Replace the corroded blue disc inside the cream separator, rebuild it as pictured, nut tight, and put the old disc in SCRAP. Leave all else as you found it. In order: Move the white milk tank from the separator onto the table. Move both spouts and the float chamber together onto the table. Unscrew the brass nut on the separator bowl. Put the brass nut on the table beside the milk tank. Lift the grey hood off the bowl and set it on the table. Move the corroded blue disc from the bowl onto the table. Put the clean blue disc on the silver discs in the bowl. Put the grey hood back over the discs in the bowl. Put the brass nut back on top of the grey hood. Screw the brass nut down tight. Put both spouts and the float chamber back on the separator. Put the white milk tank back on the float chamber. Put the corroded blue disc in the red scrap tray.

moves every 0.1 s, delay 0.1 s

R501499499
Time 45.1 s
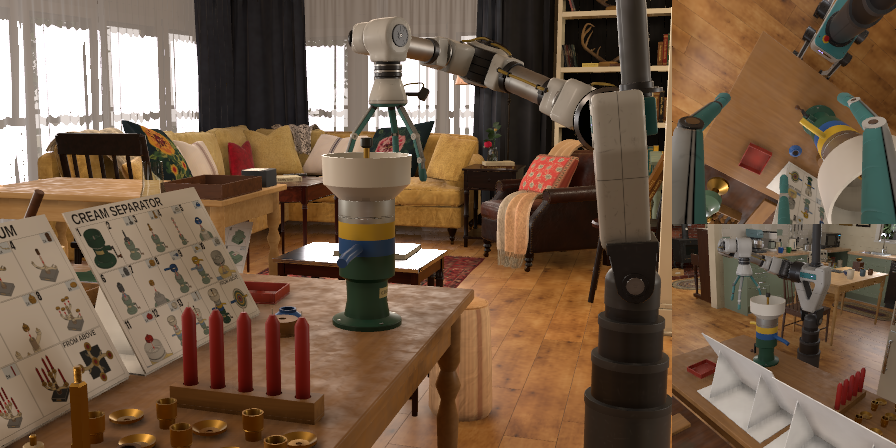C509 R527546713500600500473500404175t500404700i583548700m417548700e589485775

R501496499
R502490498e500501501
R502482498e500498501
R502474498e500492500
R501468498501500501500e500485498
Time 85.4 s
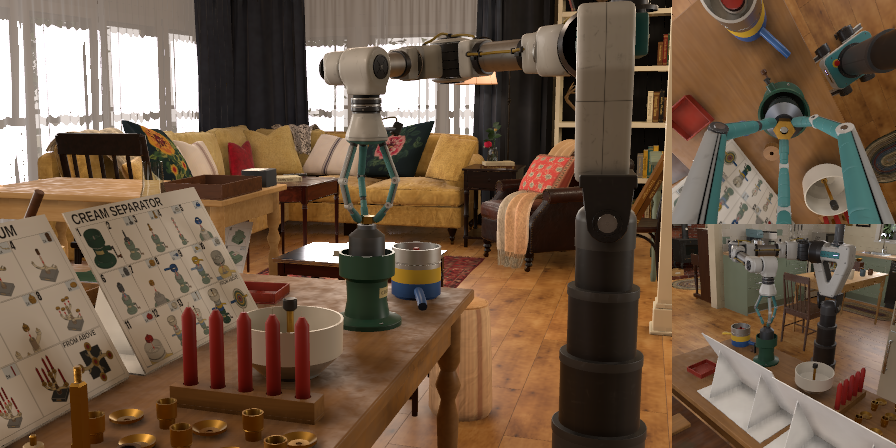C509 R514563672500600500514500401026t500481700i517510700m482510700e565484744

R501499498500452500500t500510496i485491494m515492494
R501498498500435500500t500515495i480488492m521489492
R501498498500429500500i481488492
R501498499500427500500e502497502
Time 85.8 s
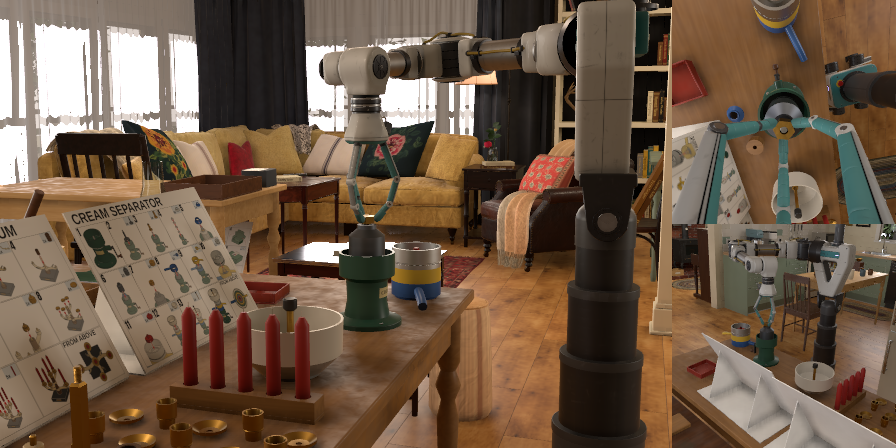C509 R514563672500600499556499417025t500482698i516509699m483509699e565483744

R501498499500426501500m520491493
R501498499500426501500i483488493
R501498498500426500500
R501498498500427500500
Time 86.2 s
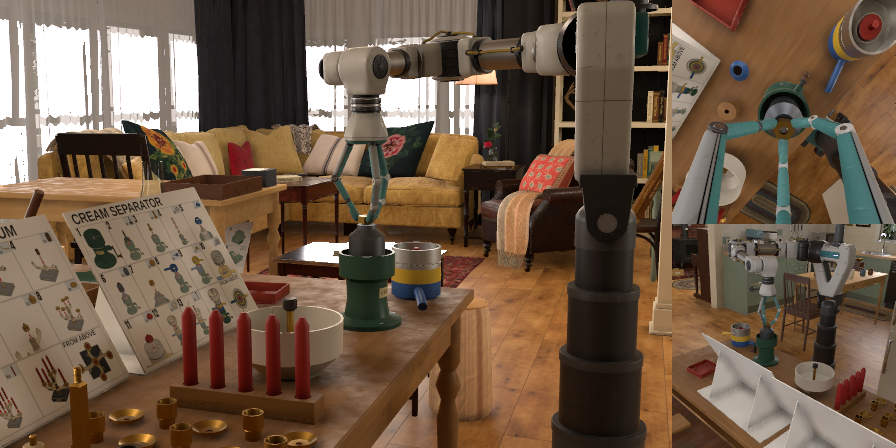C509 R514563672500600500599500489024t500482698i515509699m483509699e565483744

R501498499500427500500e502497502
R502498499500426500500
R502498499500426500500
R501498499500426500500
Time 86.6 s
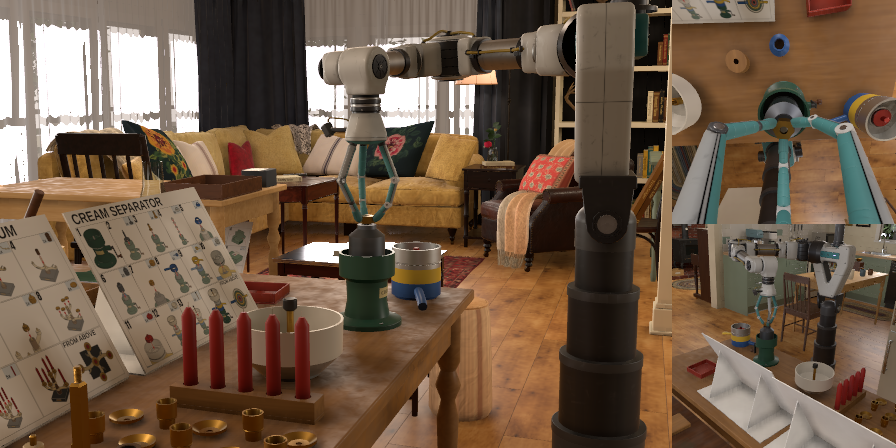C509 R514563672501600500573500568024t500481698i516508699m483509699e565482744

R501498499500427500500
R501498499499427500500e503499502
R501498499499426500500
R501498499500426500500i481490492m519491493
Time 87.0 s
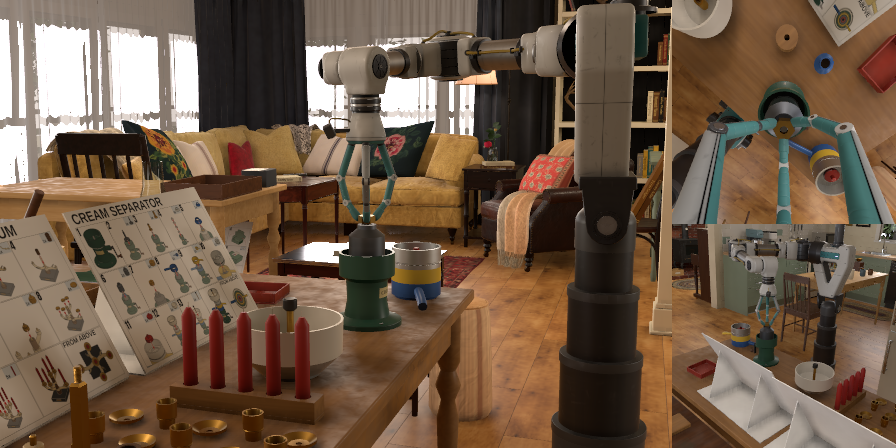C509 R514563672501600500495500600024t500482698i517508699m484509699e565482743

R501498499500426501500
R501498499500426501500
R501498500500427500500e503498503
R501498500500427500500
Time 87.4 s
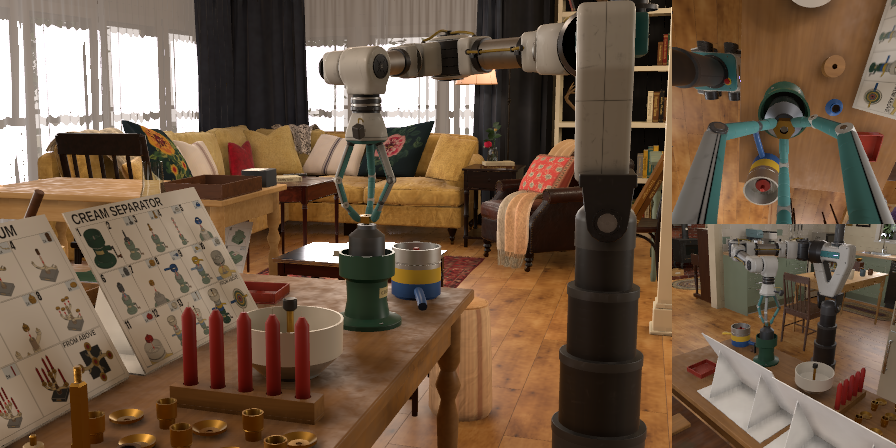C509 R514563672500600500420500560024t500482698i516509699m484509699e565482744

R501498499500427500500
R501498499500426500500
R501498499500430500500e501499500
R501498499500450500500
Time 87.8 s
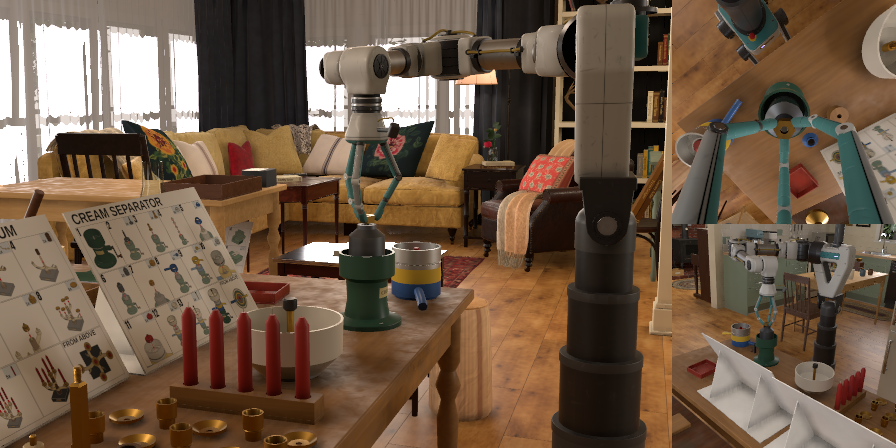C509 R514563672500600500402500478024t500482698i517509699m484510699e565482744

hold
R501499499500491500500
hold
hold
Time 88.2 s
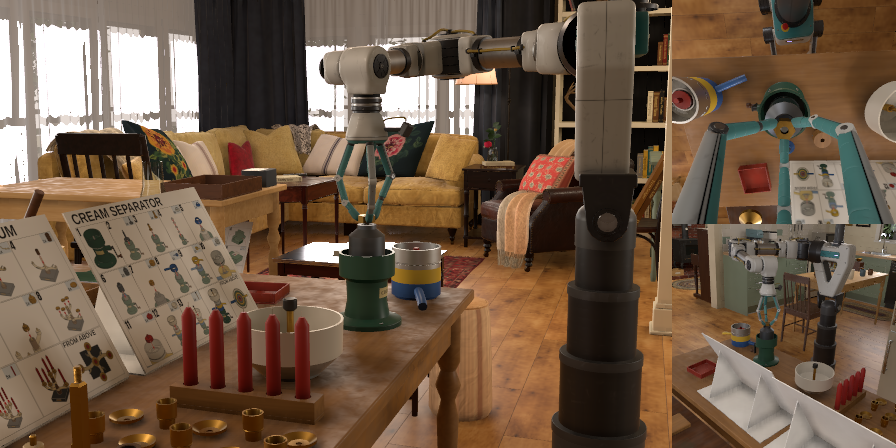C509 R514563672500600500421500439024t500482698i517509699m484510699e565482744

hold
Rt500506498i490494497m509495497
R501498499500501500500t500499500i500500501m500500501
Ri501500500m499500500
R501499499500506500500t500499500i501501500m499501500
R500499499501525500500t500498500i501501499m499501499
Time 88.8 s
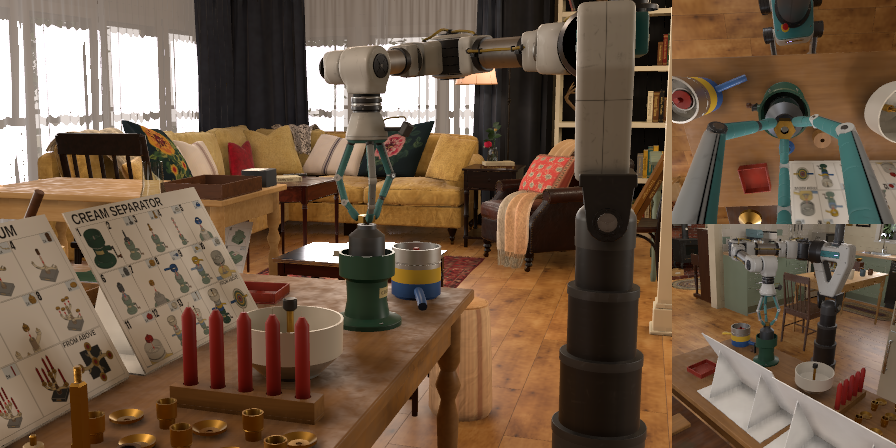C509 R514562672500600499421500439028t500481698i518510700m482511699e565482744

R500499498501548500500t500497500i502501500m498501500
R500499498501564500500t500495501i504503500m496502500e501501501
R501499498500571500500t500495501
R501499499500573500500m497501501e502500501
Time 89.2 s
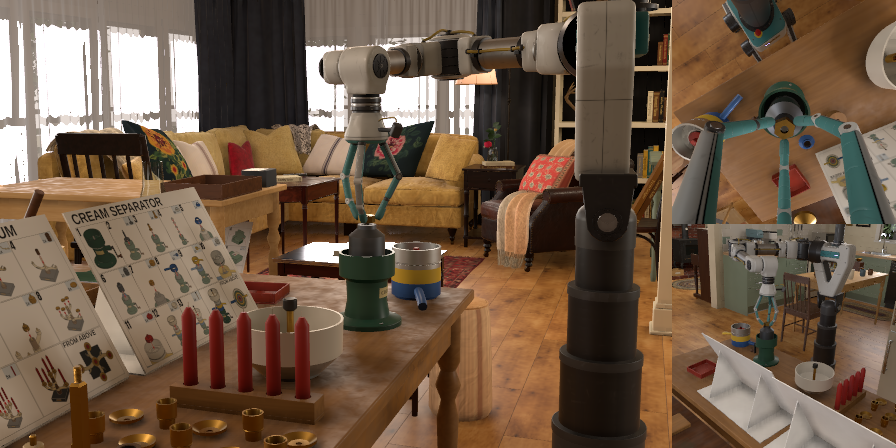C509 R514562672500600500401500489036t500476699i522512700m479513699e565482744

R501499499500574500500t500498500m498500500
R501499499500574500500m499500500
R501499498500573500500e502499502
R501499498500573500500
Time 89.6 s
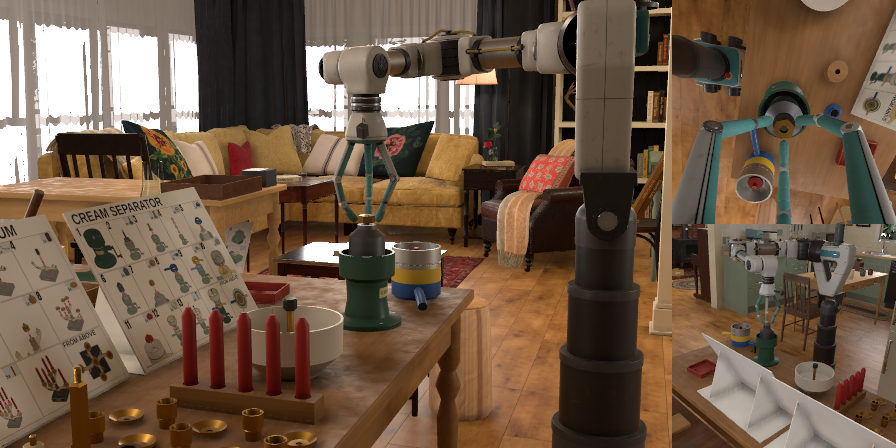C509 R514562672500600500428500569040t500473699i523513700m477513699e565482744

R501499498501573500500
R500498499501574500500
R501499499501574500500
R501499499500574500500
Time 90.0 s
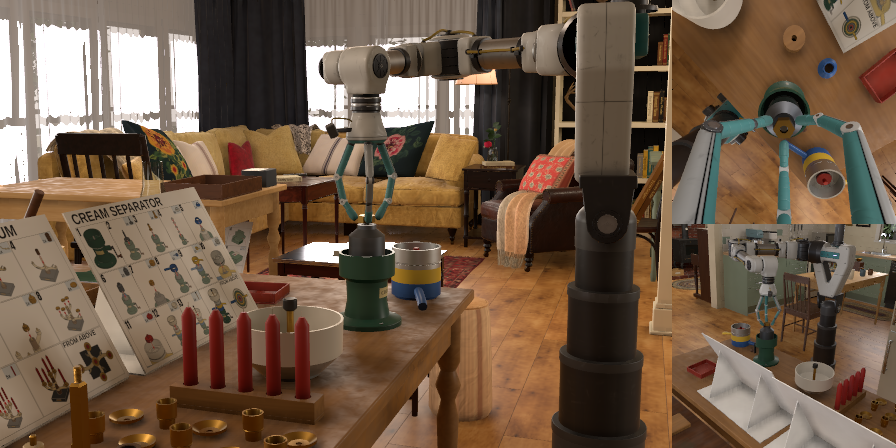C509 R514562672501600500506500600040t500473699i523513700m477513699e565482744

R501499499500573500500e503500502
R501499499500573500500
R501499499501573500500
R500499498501574500500
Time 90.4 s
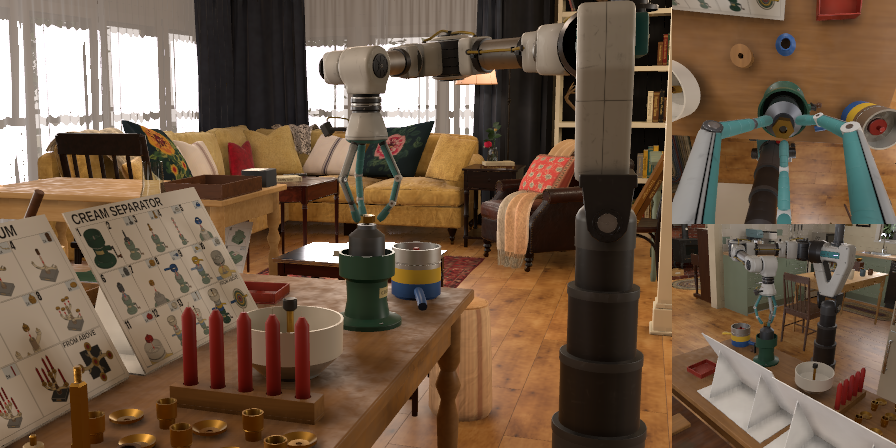C509 R514562672500600499580500560040t500473699i523513700m477513699e565482744

R500499498501574500500e500500500
R501499498500574500500
R501499499500573500500
R501498499500573500500
